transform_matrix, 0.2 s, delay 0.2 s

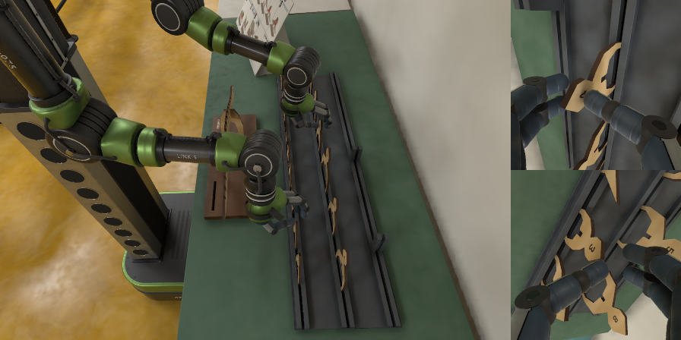R 486 -298 120, 46 9 -88, 67 61 42, 13, tips 0 3 140, 12 32 147, -12 33 147. L 581 35 92, 50 9 -86, -86 3 -50, 14, tips 0 -2 140, 12 -33 147, -12 -33 147. Base. Camera 451 -653 810, -6 59 -80, 100 0 -7
right matrix: -0.575 0.674 0.463 0.486 0.788 0.609 0.092 -0.298 -0.220 0.417 -0.882 0.120; gripper: 0.013; thumb: 0.000 0.003 0.140; index: 0.012 0.032 0.147; middle: -0.012 0.033 0.147
left matrix: 0.017 -0.863 0.505 0.581 -0.996 0.031 0.088 0.035 -0.092 -0.504 -0.859 0.092; gripper: 0.014; thumb: 0.000 -0.002 0.140; index: 0.012 -0.033 0.147; middle: -0.012 -0.033 0.147
base: 0.000 0.000 0.000

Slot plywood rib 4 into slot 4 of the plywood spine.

right thumb: 0.000 0.002 0.140; index: 0.012 0.033 0.147
left matrix: 0.017 -0.863 0.506 0.580 -0.996 0.031 0.086 0.035 -0.090 -0.505 -0.858 0.090; gripper: 0.004; thumb: 0.000 -0.010 0.134; index: 0.012 -0.023 0.148; middle: -0.012 -0.023 0.148
